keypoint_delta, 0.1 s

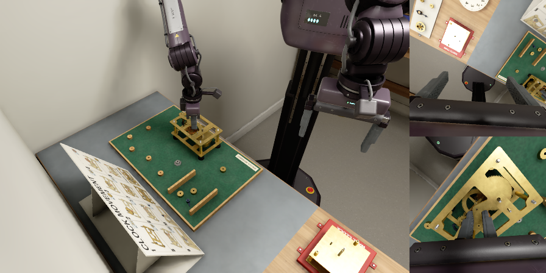R -51 705 759, 0 100 -1, 3 -1 -100, 15. L 257 404 390, 0 100 0, -92 0 38, 110. Base. Camera 811, -1 71 70, 100 2 0

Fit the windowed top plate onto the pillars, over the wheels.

R500505500501499485501499515 L500500500 B500500500
